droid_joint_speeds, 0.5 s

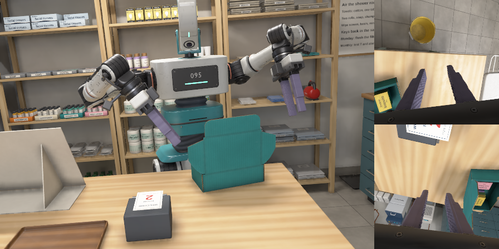R joints 88 40 -65 60 104 -88 -57, 620 -214 231, 17 54 -82, -98 21 -6, 37. L joints 122 33 -111 84 99 -75 -41, 607 189 265, 41 0 -91, 91 0 41, 46. Torso joints 401. Base. Camera 1543 -413 497, -94 24 -23, 26 96 -7

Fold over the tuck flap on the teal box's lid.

[0.08, -0.13, -0.05, -0.17, 0.13, -0.09, -0.33, 0.68, 0.00, 0.00, 0.00, 0.00, 0.00, 0.00, 0.00, 0.64, 0.000, 0.000, 0.000, 0.000]
